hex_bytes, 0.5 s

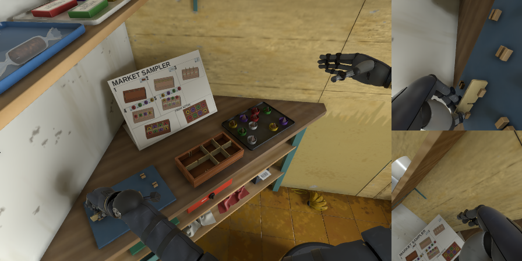R 375 325 566, -97 19 13, 13 0 99, 96, tips 15 -12 123, 21 106 124, 4 106 125, -13 107 122, -28 104 102. L -327 659 297, -51 83 -22, 52 9 -85, 0, tips 15 -39 124, 24 -53 125, 6 -53 125, -10 -40 61, -21 -40 55. Camera 693, -2 71 71, 100 3 0

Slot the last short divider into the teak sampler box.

8008008008008008000008008008008008008008008008008008008008008008007617CA5AF88D8168DCFEE8008008008008008008008008007F67F67CD7F47F67E3
